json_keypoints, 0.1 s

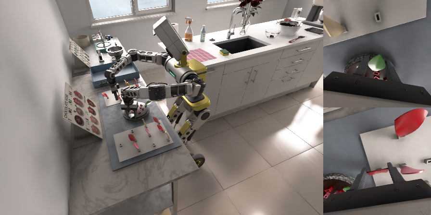R 513 -246 66, -1 0 -100, -1 -100 0, 58. L 456 39 63, 1 2 -100, 87 -48 0, 44. Base. Camera 569 965 895, -27 -71 -65, -92 39 -5
{"right": {"points": [513.8, -245.7, 185.9, 513.4, -207.2, 65.8, 512.7, -285.1, 66.1]}, "left": {"points": [454.6, 35.9, 183.0, 484.4, 23.0, 63.1, 428.2, 54.1, 63.0]}, "base": [0.0, 0.0, 0.000]}

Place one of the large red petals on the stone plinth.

{"right": {"points": [513.8, -245.7, 193.9, 513.4, -209.2, 73.8, 512.7, -283.1, 74.1]}, "left": {"points": [454.6, 36.0, 183.1, 482.9, 24.1, 63.2, 429.8, 53.4, 63.1]}, "base": [-0.1, 0.0, 0.000]}
